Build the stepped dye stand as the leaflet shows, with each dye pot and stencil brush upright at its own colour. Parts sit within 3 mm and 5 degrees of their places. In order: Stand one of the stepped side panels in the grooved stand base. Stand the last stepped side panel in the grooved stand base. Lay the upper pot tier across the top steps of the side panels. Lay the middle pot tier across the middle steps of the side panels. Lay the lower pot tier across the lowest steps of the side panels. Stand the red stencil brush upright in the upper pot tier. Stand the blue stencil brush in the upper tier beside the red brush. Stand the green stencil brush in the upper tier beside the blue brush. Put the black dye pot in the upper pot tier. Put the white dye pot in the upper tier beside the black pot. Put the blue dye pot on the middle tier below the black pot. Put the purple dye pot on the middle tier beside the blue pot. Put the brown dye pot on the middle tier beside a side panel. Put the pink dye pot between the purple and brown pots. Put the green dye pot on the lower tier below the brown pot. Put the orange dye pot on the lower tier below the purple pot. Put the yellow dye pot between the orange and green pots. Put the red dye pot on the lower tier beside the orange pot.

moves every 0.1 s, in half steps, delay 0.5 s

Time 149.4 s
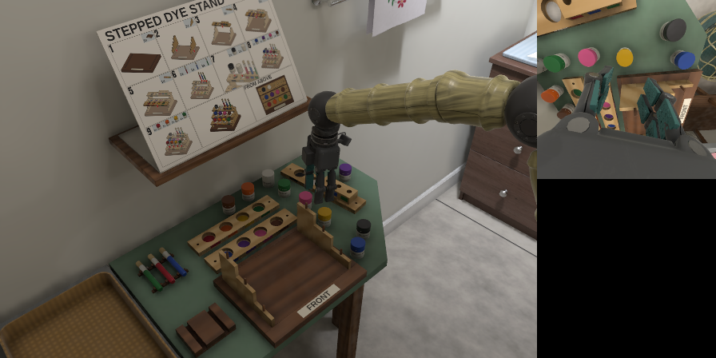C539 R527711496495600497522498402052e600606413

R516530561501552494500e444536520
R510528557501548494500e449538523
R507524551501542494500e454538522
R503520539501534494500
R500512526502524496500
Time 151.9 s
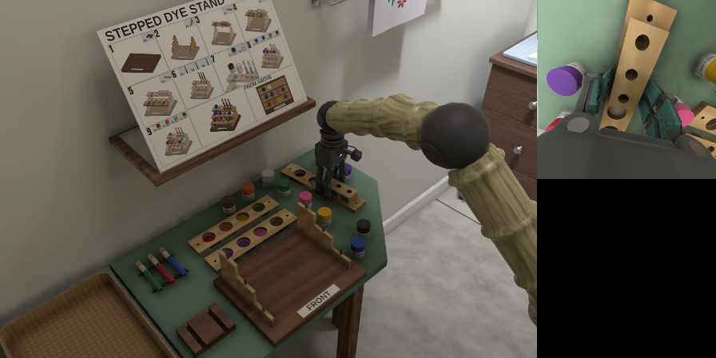C539 R536736529501600500432501426055e576625428

R500500500500500500490
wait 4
R500482500
R499464496500498500500
R499448486503492503500
R496442473503484507500e528466467
R489442455503472510500
R482446443505462509500
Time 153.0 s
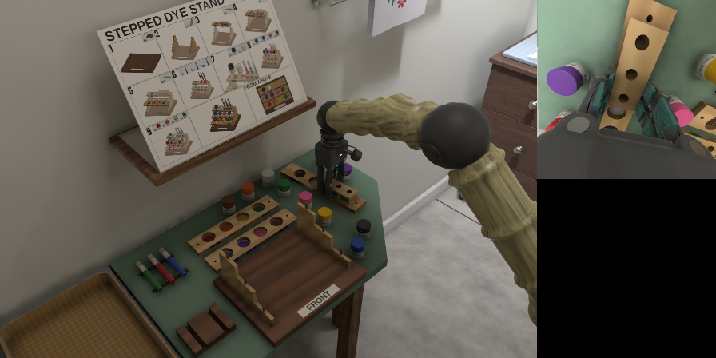C539 R536735529501600500432501426042e576625428

R474446439503458507500
R466448435503458503500
R459452436502456499500
R456452435500454497500e516482469
R453450435500454497500e513484472
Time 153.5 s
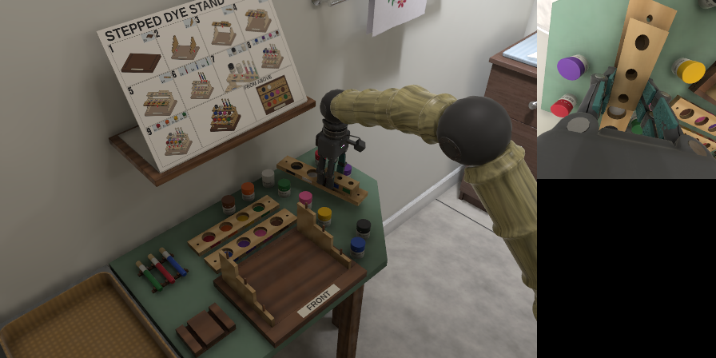C539 R535722522495600502445499416042e585615419

R451452436500454497500e511488476
R453456438500456497500
R457462440499458496500
R461468442499462496500
R461472442500462497500
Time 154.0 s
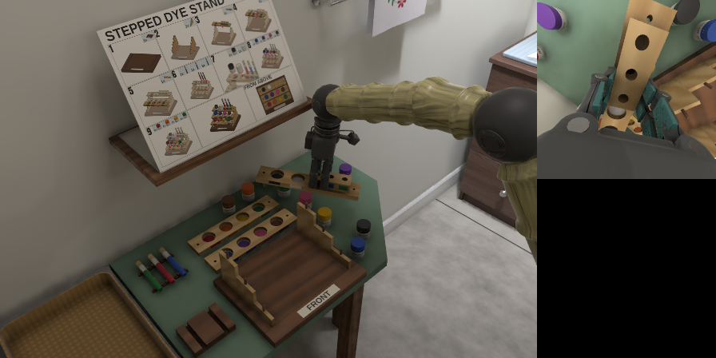C539 R524708505494600502485501401042e592608409

R459478436500460497500e501494479
R455484428500458497500
R457490427500458497500
R460492432500460497500
R470502450499470498500
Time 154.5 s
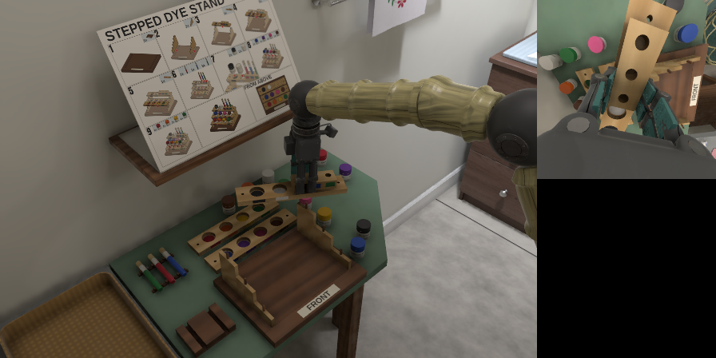C539 R512698488497600500525501403042e594606404

R478514466500480500500
R489518483500490500500
R498514494
R500508497
hold
